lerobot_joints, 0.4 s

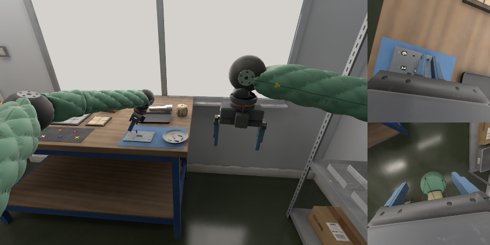R joints 96 36 -81 118 -81 99 -98, 640 -49 230, 0 0 -100, 0 -100 0, 110. L joints 94 36 -110 62 76 -92 125, 984 480 31, -7 49 -87, 99 16 0, 13. Torso joints 616. Camera 155 18 550, 86 17 -47, 19 -98 0
{"right_j1.pos": 95.5, "right_j2.pos": 36.3, "right_j3.pos": -81.0, "right_j4.pos": 117.7, "right_j5.pos": -80.8, "right_j6.pos": 98.8, "right_j7.pos": -97.6, "right_grip.pos": 100, "left_j1.pos": 94.4, "left_j2.pos": 36.3, "left_j3.pos": -110.5, "left_j4.pos": 61.6, "left_j5.pos": 76.4, "left_j6.pos": -92.2, "left_j7.pos": 125.1, "left_grip.pos": 12, "t1.pos": 615.7}

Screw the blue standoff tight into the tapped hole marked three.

{"right_j1.pos": 95.6, "right_j2.pos": 36.3, "right_j3.pos": -80.9, "right_j4.pos": 117.8, "right_j5.pos": -80.7, "right_j6.pos": 98.8, "right_j7.pos": -97.5, "right_grip.pos": 100, "left_j1.pos": 91.6, "left_j2.pos": 30.8, "left_j3.pos": -108.1, "left_j4.pos": 47.4, "left_j5.pos": 84.6, "left_j6.pos": -102.2, "left_j7.pos": 142.9, "left_grip.pos": 0, "t1.pos": 615.4}
